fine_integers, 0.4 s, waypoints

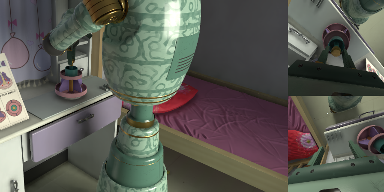R 354 -212 212, 0 -1 -100, 6 100 -1, 80. L 448 -14 195, 0 -1 -100, -51 86 0, 41. Base. Camera -647 1036 752, 48 -77 -43, -82 -57 11
35409,-21199,21173,-954,-31381,111,8005,44814,-1413,19501,8216,-30288,89,4142,0,0,0

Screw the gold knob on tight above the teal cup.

35393,-21200,21174,-953,-31382,110,8005,44861,-1396,19501,20646,-23628,43,4142,4,4,0
